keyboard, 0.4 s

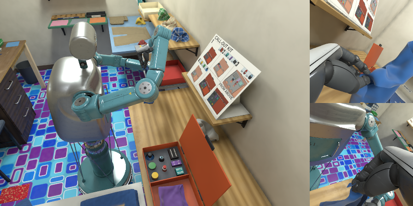R -64 555 934, -4 100 -6, -77 0 64, 0, tips 13 39 125, 21 45 124, 4 48 126. L -13 769 1043, -35 11 -93, -94 1 35, 0, tips 18 -46 122, 26 -58 125, 5 -53 123. Base. Camera 1012, 0 66 75, 100 0 0

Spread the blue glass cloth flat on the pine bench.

R> d1 r3 k1 L> a2 f3 s2 k1 j1
